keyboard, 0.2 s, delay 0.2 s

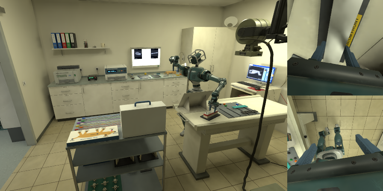R 506 447 2397, 0 100 0, -45 0 90, 110. L 829 806 1664, -1 100 -1, -57 0 82, 51. Base. Camera 876, 0 34 94, 100 1 0

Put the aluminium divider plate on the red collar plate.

L> r1 x10
